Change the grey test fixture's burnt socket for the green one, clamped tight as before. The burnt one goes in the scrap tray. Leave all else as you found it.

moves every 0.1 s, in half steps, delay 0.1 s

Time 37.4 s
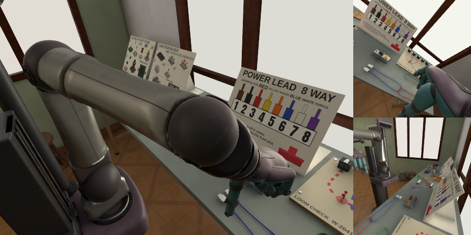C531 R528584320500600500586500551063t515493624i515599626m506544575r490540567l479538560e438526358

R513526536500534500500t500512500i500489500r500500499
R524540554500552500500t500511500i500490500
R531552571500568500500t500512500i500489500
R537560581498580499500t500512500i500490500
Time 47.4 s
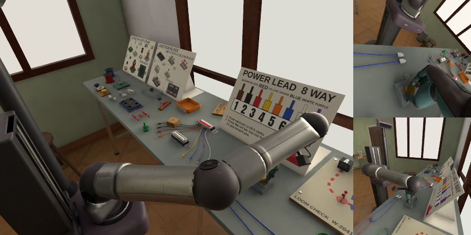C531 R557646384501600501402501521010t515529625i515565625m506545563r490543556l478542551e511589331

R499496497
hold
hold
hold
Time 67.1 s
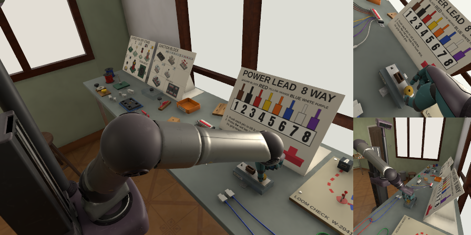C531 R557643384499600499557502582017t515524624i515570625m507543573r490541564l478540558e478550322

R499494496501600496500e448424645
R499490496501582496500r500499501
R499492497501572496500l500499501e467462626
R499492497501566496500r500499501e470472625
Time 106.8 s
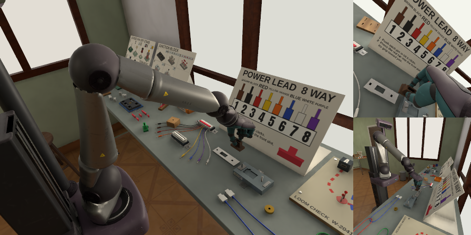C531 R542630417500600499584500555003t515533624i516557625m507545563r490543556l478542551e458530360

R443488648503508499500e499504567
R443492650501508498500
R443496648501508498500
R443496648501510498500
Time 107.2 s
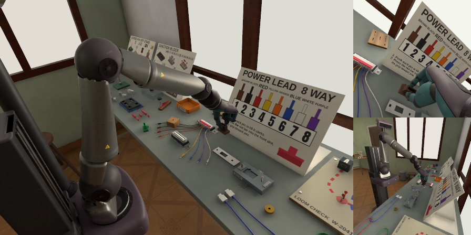C531 R532628443500600499586500551003t515533624i516557625m507545563r490543556l478542551e457530374

R443498648502510501500
R443498648502508501500
R443498648503508499500
R443498648501508498500
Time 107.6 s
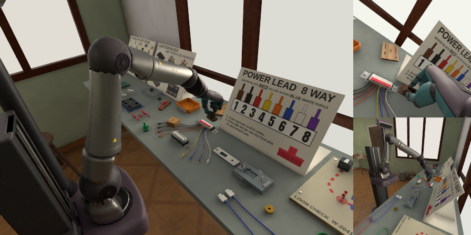C531 R523627468500600500589500546003t515533624i516557625m507545563r490543556l478542551e459534388

R443500648501508498500
R444502646500508500500
R444506646500508500500e510560604
R442510645502508501500e507570607
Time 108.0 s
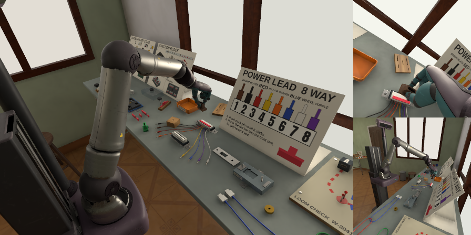C531 R516628489500600500590500543003t515533624i516557625m507545563r490543556l478542551e460539400

R442516645503508499500t502512496e501580612
R445522642503508499500
R448530634501508498500
R456542616500506500500
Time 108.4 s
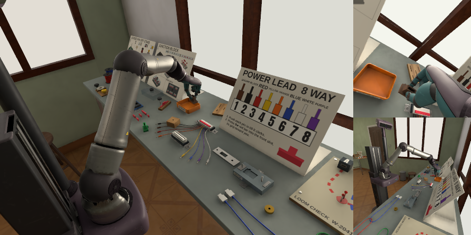C531 R506631515500600500593500538002t515533624i516557626m507545563r490543556l478542551e460555422

R463550593500506500500
R474544561
R484534535
R493518516
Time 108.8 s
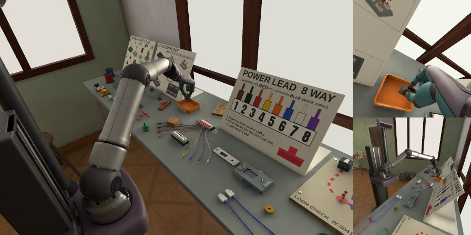C531 R501637529500600499594500535002t515533624i516557626m507545563r490543556l478542551e458566432

R496508505
hold
hold
hold
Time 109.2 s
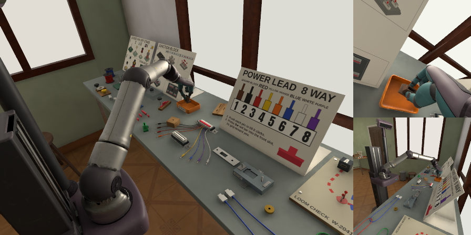C531 R500640532500600500594500535002t515533624i516557626m507545563r490543556l478542551e458569434

hold
hold
R501496496
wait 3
R501518492
R504536489
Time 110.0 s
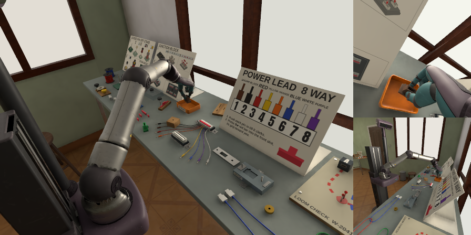C531 R500640532500600500594500535002t515533624i516557626m507545563r490543556l478542551e458569434

R504546489
R502544492
R502534494
R499522497
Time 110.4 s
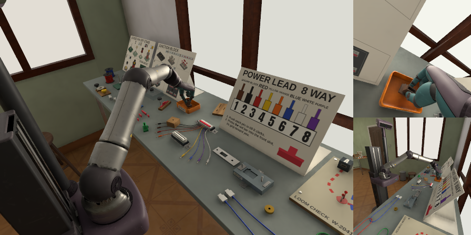C531 R501647530500600500594500535002t515533624i516557626m507545563r490543556l478542551e458570434

R499512497
hold
hold
hold
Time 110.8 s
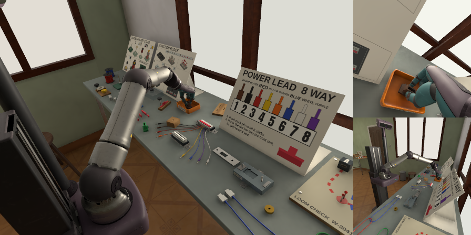C531 R501649530500600500594500535002t515533624i516557626m507545563r490543556l478542551e458571435

hold
Rt501506498i501494498
R499494497t500501500i500499500
R499486497t500498500i500502500
R499476497t500496500i499504500
R499462496t500490500i499512500m500500502r500499502l500499501
R497448495t500488500i499515500m500497504r501496503l501497503
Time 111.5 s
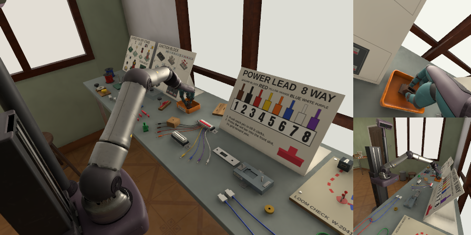C531 R501648530500600500594500535006t515531624i516560626m507545563r490543556l478542551e458570434

R486444485t500492500i500510500m500499507r500499505l501498505
R466446474500502500500t500497500m500500506r500499504
R438454452500504500500m500501506r500501505l500500502
R412458435500506500500m500500504l500500502e459422451
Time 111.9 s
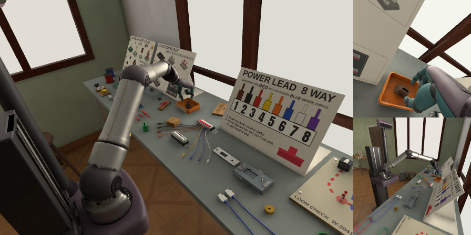C531 R499640529500600500594500535023t515520624i515573626m507543570r490541561l479539555e457566432

R394468419500508500500r500500502e452416442
R380480410500508500500r500500502l500500502e447420438
R375490405500508500500m500500501
R374496404500508500500r500499502l501500502
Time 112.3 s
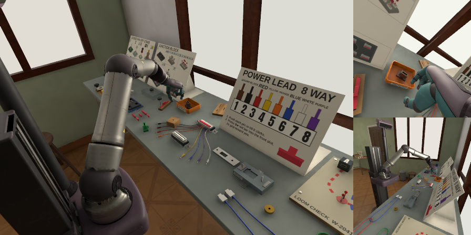C531 R481635516500600500595500531023t515520624i515573626m507543573r490541565l478539558e447549420

R374498402498508499500
R374502404497508501500
R376508405497508501500
R382518411499508502500
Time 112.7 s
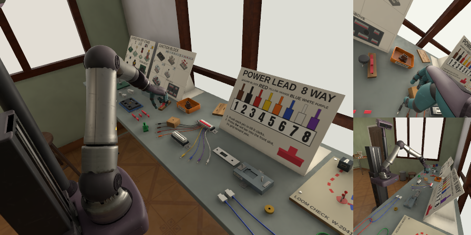C531 R460635501500600500596500527023t515520624i515573626m507543574r490540566l479539559e438541411

R399526423500508500500
R417532437
R445538457
R467540472497502501500
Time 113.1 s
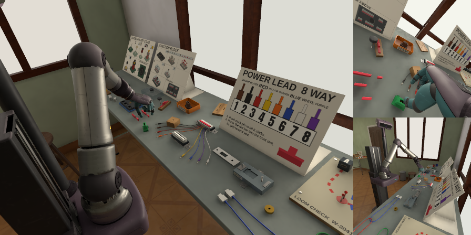C531 R446638490500600501597499523023t515520624i515573626m507543574r490540566l479539559e433539407

R485536487
R494526494
R497516495500500500500
R499506497
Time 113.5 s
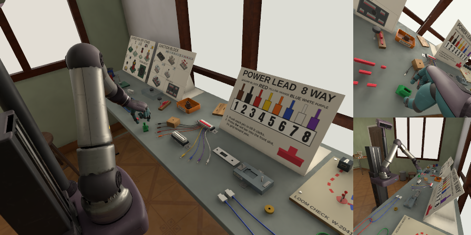C531 R442644487500600500597500522023t515520624i515573626m507543574r490540566l479539559e431540409

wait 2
R501498498
hold
R503504497t500505500i500493500
R505514497
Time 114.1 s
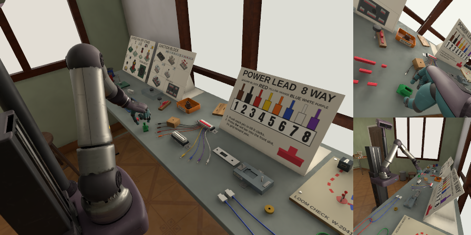C531 R442645487500600500597500522023t515520624i515573626m507543574r490540566l479539559e431540409

R507522498500498500500t500505500i500493499
R507526498t500504500i500493500
R505522497t500504500
R503514497t500504500i501495500
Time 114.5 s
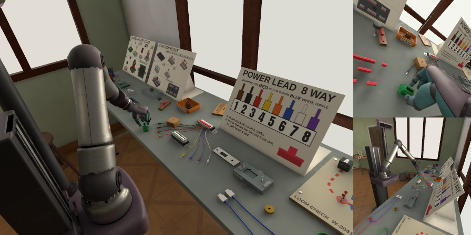C531 R443649487500600500597500523012t515527624i515563626m507543574r490540566l479539559e431541411

R501506498t500504500i501493500
Rt500504500i501494500
Rt499505500i500494500
Rt500501500i500497499
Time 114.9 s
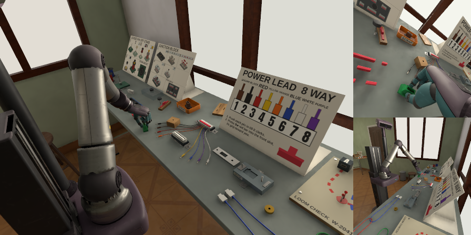C531 R443650487500600500597500523004t515531625i516557626m507543574r490540566l479539559e431541412

Rt501505498i501492497m500500499r500500499l500500499
Rt501510497i502489496m500500497r500500497l500500497
Rt501513496i502488495
Ri502489496m500500497r500500497l501500497
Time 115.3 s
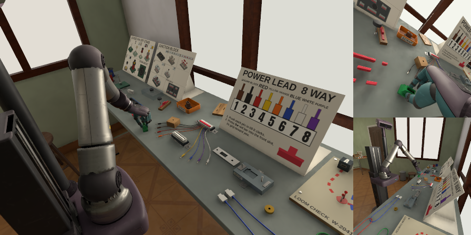C531 R443650487500600500597500523003t515531624i516555626m507543572r490540564l479539557e431541412

Ri502488496m500500497r500500497
Rm500500497r500500497l501501498
R501494498m500500497r500500497l500500498
R501486498
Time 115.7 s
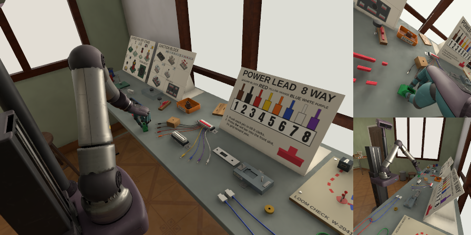C531 R443650487500600500597500523003t515531624i516555626m507543568r490540560l479540554e431541412

R501472498m500500497r500501497l500500498
R501452498
R503434497m500500497e512480468
R508422494m500501498r499501499l500501499
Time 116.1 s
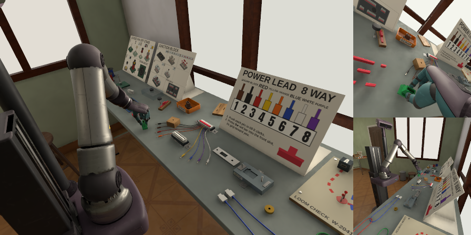C531 R443645487500600500597500523003t515531624i516555626m507543565r491541558l479540552e431540410

R526422485500498500500
R549432474502496501500
R578444456503492499500t502512497m500501499r500501499l500501499
R603454441503490499500
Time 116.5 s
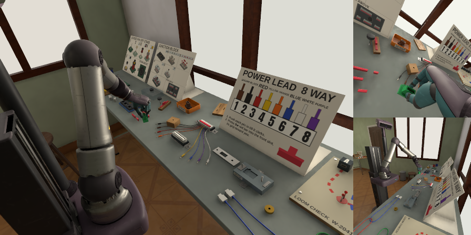C531 R448634485500600500597500525003t515531624i516555626m507544564r490541557l479541552e434536402

R622462430503490497500
R629470422503490497500
R630478416505490497500
R630484412505488497500
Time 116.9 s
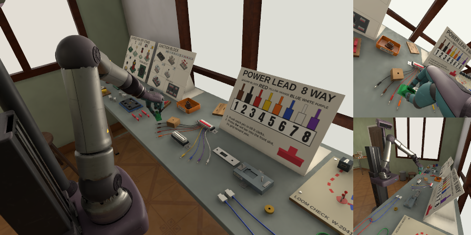C531 R467628474501600502595498530004t515531624i516555626m507545563r490542556l478542551e437530389

R627488409505488497500
R625492406503488497500
R622496403503488497500
R620498403503488497500
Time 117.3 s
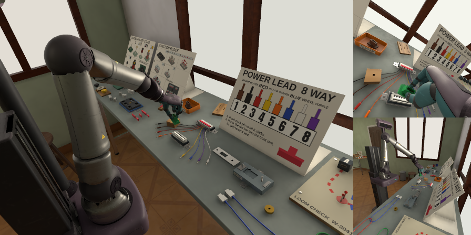C531 R490626459502600505593496537004t515531624i516555626m507545563r490542556l478542551e438527374

R617498399505490497500
R616496397505490497500
R610498395505490497500
R603498399504490495500
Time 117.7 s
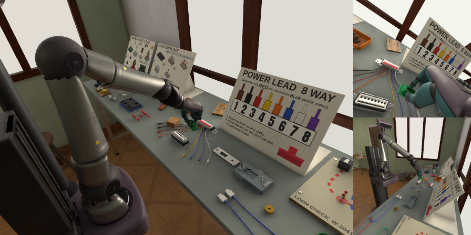C531 R506627445502600507591495542004t515531624i516555626m507545563r490542556l478542551e437527369

R595498403504490495500
R587500407502490494500
R582500409501490496500
R577502412501490496500
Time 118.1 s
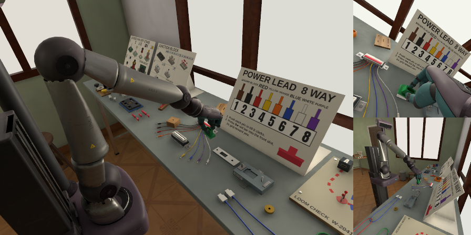C531 R521627430503600509588493547004t515531624i516555626m507545563r490542556l478542551e438526367

R576504409504490495500
R577508407504490495500
R580514398504490495500
R584522391504490495500
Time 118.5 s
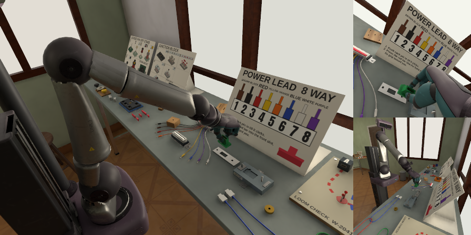C531 R534628416505599510585491551004t515531624i516555626m507545563r490542556l478542551e444527365

R580528389503490497500
R571530399503490497500
R553534421503492497500
R536538442
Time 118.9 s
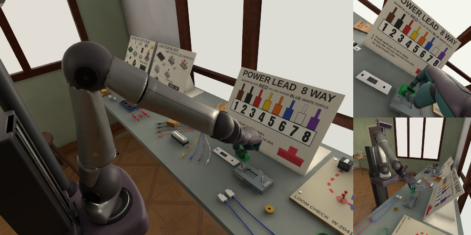C531 R546633399505599512582489556004t515531624i516555626m507545563r490542556l478542551e455529360

R520542464
R508544482
R502538492
R499528497
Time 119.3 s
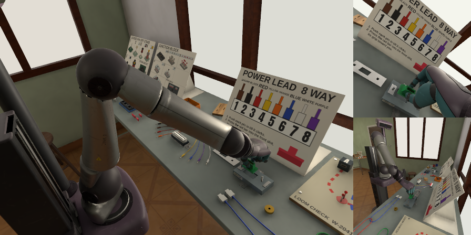C531 R550639393506599513581488557004t515531624i516555626m507545563r490542556l478542551e463532355

R498518499
hold
hold
hold
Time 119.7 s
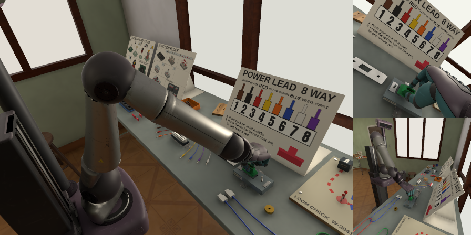C531 R550643393506599513581488557004t515531624i516555626m507545563r490542556l478542551e466533352

hold
hold
hold
R497498501
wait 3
R500502500501502498500
R502504501503504499500
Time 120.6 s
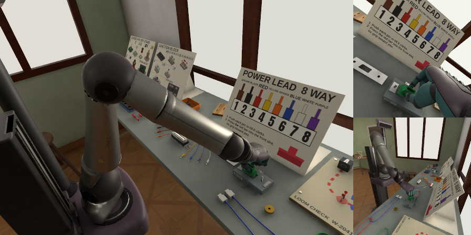C531 R550643394506599513581488557004t515531624i516555626m507545563r490542556l478542551e466533352

R500508500
R501510498
R499508497
R497506495
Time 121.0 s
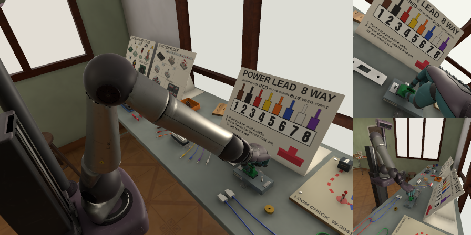C531 R550644394507599514582487555004t515531624i516555626m507545563r490542556l478542551e467534351

R498502493
R498502493
R499502497494500504500
R499504502487500506500
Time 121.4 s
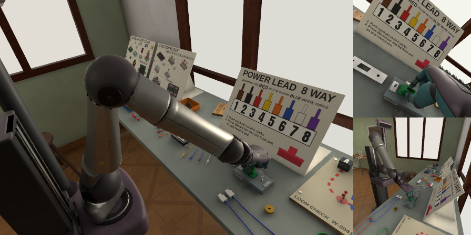C531 R550645393507599514582487555004t515531624i516555626m507545563r490542556l478542551e467534350

R502506507483500507500
R502506507481500506500
R502506507484502505500
R500504506488500504500
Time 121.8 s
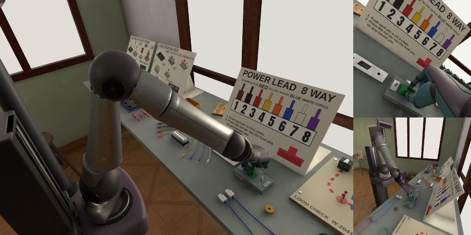C531 R551646394503600505583495556004t515532624i516556626m507545563r490542556l478542551e468533359

hold
hold
hold
hold
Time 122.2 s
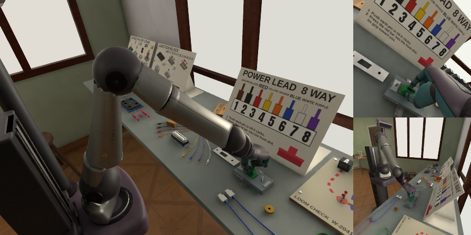C531 R551646394501600501583499556004t515532624i516555626m507545563r490542556l478542551e468533361

hold
Rt501511497i501491497r500501499
Rt501499500i500506501m500499501r500501500
Rt500483503i498527503m500500502r500499502l500500501
Rt499465501i497543499m499500505r500499504l501498503
Rt500461498i499533498m499499508r500499505l501499504
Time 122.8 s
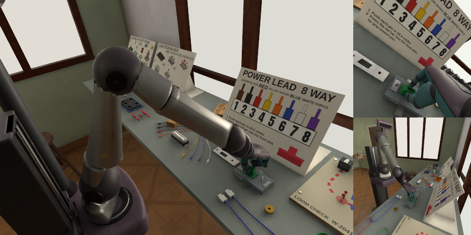C531 R551646394501600501583499556013t516527625i515565628m507545564r490542557l478542551e468533362

Ri501523495m500500506r500499504l501498506
Rm500500505l500499505
Rt500496499m500499503r500500502l500499504
Rr500500502
